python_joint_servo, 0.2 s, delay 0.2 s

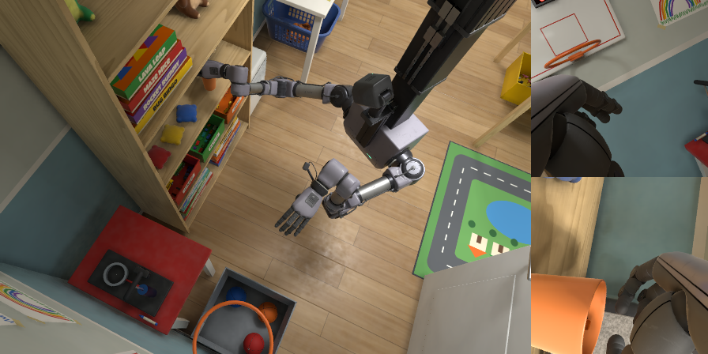R joints 34 53 96 -4 -86 -17, 477 -713 300, -17 -84 -52, 96 -26 11, 11, tips 16 28 109, 22 65 109, 5 44 74, -11 40 66, -27 38 59. L joints 76 -10 101 157 110 -168, 626 127 481, 52 -2 -86, -80 -37 -47, 96, tips 15 12 123, 26 -105 124, 5 -106 125, -16 -106 122, -40 -102 103. Torso joints 298. Base. Camera 941 339 1639, -27 -30 -92, -83 56 6
right.servo_j([0.587, 0.930, 1.683, -0.066, -1.510, -0.297])
right.gripper.move(0.011)
right.move_thumb(0.016, 0.028, 0.109)
right.move_index(0.022, 0.065, 0.109)
right.move_middle(0.005, 0.044, 0.074)
right.move_ring(-0.011, 0.040, 0.066)
right.move_little(-0.027, 0.038, 0.059)
left.servo_j([1.326, -0.175, 1.764, 2.739, 1.920, -2.934])
left.gripper.move(0.096)
left.move_thumb(0.015, 0.012, 0.123)
left.move_index(0.026, -0.105, 0.124)
left.move_middle(0.005, -0.106, 0.125)
left.move_ring(-0.016, -0.106, 0.122)
left.move_little(-0.040, -0.102, 0.103)
torso.move(0.298)
base.move(0.000, 0.000, 0.000)

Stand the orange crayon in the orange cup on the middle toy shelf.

right.servo_j([0.548, 0.958, 1.886, -0.044, -1.692, -0.270])
right.move_index(0.023, 0.064, 0.110)
right.move_little(-0.027, 0.037, 0.059)
